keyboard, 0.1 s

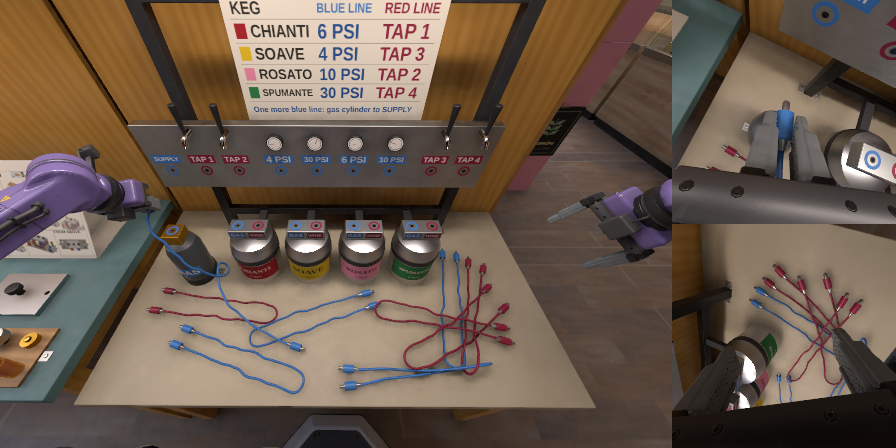R 482 405 322, -14 94 31, 40 34 -85, 94. L -447 427 444, -8 80 59, 97 -8 23, 17. Base. Head 1 48. Camera 739, 0 74 67, 100 0 0

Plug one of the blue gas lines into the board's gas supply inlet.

L> r1 w19 i1 e2 j1 x17
